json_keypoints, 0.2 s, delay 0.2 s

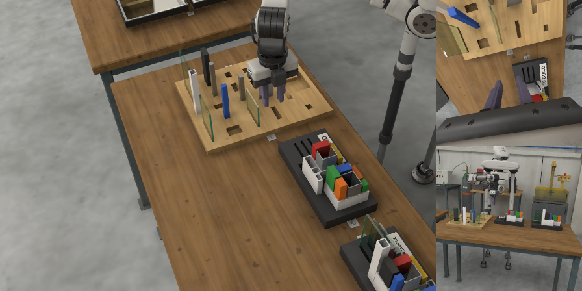R 706 -9 172, 0 0 -100, -99 13 0, 29. Base. Camera 1192 811 1071, -25 -62 -74, -89 45 -8
{"arm": {"points": [706.1, -9.6, 292.0, 730.4, -12.5, 172.0, 681.9, -6.4, 172.0]}, "base": [0.0, 0.0, 0.000]}

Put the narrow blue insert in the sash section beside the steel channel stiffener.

{"arm": {"points": [741.2, -108.3, 298.4, 765.9, -111.7, 178.5, 717.4, -105.6, 178.3]}}
